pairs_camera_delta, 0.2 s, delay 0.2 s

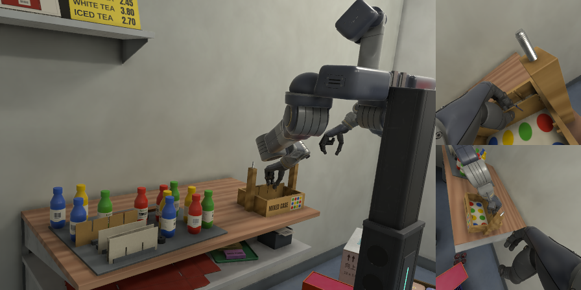R 533 33 1738, -8 98 19, -98 -11 14, 38, tips 15 21 124, 24 73 125, 7 73 125, -9 40 66, -21 39 60. L 254 188 1697, -14 96 26, 66 28 -70, 0, tips 15 -40 124, 23 -52 125, 6 -54 125, -10 -43 56, -22 -42 51. Base. Camera 564, 8 -98 -19

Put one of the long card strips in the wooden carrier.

R: position x=+0 y=+0 z=-1 grip=+1 thumb thumb_x=+0 thumb_y=+0 thumb_z=+0 index index_x=+0 index_y=-1 index_z=+0 middle middle_x=+0 middle_y=-1 middle_z=+0 ring ring_x=+0 ring_y=+0 ring_z=-1 little little_x=+0 little_y=+0 little_z=-1 | L: position x=-1 y=+5 z=+2 rotation rx=+0.1 ry=+0.0 rz=+0.0 thumb thumb_x=+3 thumb_y=-14 thumb_z=-5 index index_x=-2 index_y=+8 index_z=-3 middle middle_x=+0 middle_y=+6 middle_z=-3 ring ring_x=+0 ring_y=+1 ring_z=+0 little little_x=+1 little_y=+1 little_z=+0 | base forward=+0 left=+0 turn_left=+0.0
